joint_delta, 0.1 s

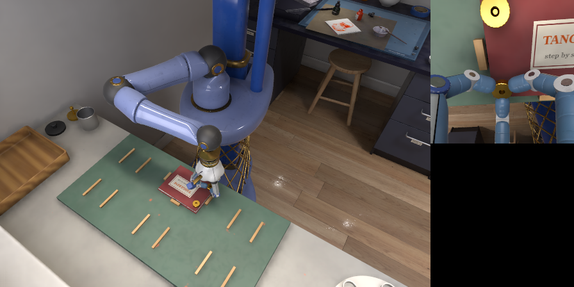R joints 44 87 85 129 90 -84 45, 390 114 33, -1 1 -100, -76 -65 0, 18, tips 0 -17 132, 15 8 132, -14 8 132. Torso joints 520. Base. Camera 965 325 949, -63 -21 -75, -33 95 0

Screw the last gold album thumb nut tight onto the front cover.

R500504497499496500799485t500507496i491495494m509495494 T503 B500500500
